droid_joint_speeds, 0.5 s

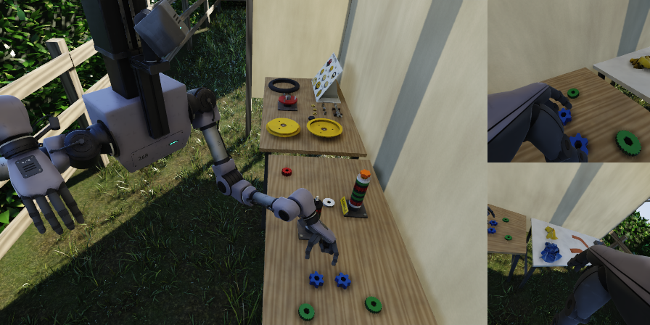R joints 50 98 125 -76 96 -145, 288 -345 1393, 0 0 -100, 100 0 0, 96, tips 15 -12 123, 26 105 124, 5 106 125, -16 106 122, -40 102 103. L joints 25 -2 83 -3 -66 44, 650 244 958, 22 -39 -89, -82 -56 5, 51, tips 15 -1 124, 25 -91 126, 5 -43 74, -11 -40 66, -27 -38 59. Torso joints 541. Base. Camera 883 -375 1867, -56 55 -62, 70 71 0

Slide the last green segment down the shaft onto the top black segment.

[0.00, 0.00, 0.00, 0.00, 0.00, 0.00, 0.00, 0.000, 0.000, 0.000, 0.000, 0.000, 0.000, 0.000, 0.000, 0.000, 0.000, 0.000, 0.000, 0.000, 0.000, 0.000, 0.31, -0.23, -0.94, -0.09, 0.61, -0.12, 0.46, 0.000, 0.000, 0.000, 0.000, 0.000, 0.000, 0.000, 0.000, 0.000, 0.000, 0.000, 0.000, 0.000, 0.000, 0.000, 0.000, 0.000, 0.000, 0.000]
